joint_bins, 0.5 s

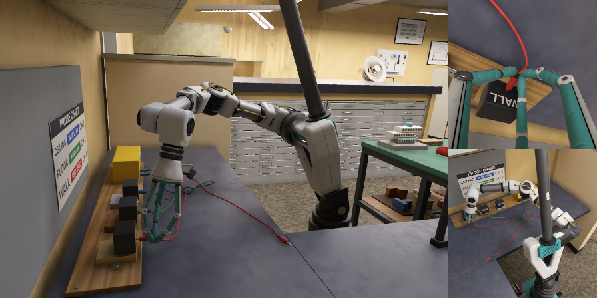R joints 131 -13 -107 55 -68 67 149, 667 316 794, 21 23 -95, -13 97 20, 5, tips 0 -17 200, 4 2 201, -5 2 202. Torso joints 103. Base. Camera 624 1034 1223, -17 -95 -26, -99 16 3

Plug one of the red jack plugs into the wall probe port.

126 126 128 120 129 130 122 28 128 139 124 115 120 120 142 120 120 128 128 128 128
